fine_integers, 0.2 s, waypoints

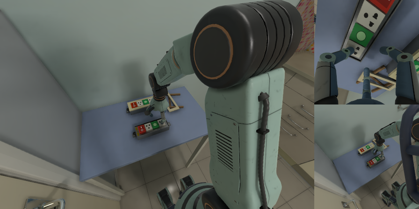R 409 -4 63, -2 0 -100, 100 -8 -2, 70, tips 0 -42 147, 38 22 147, -38 22 147. Base. Camera 46 177 630, 60 -27 -76, -42 -91 0
40918,-352,6299,-23010,-21240,262,7029,0,-4203,14734,3779,2205,14697,-3774,2195,14695,0,0,0

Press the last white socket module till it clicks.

41842,-2076,8152,-23113,-21430,-5,10912,0,-7194,14587,4949,2813,14660,-4975,2894,14702,-8,1,0
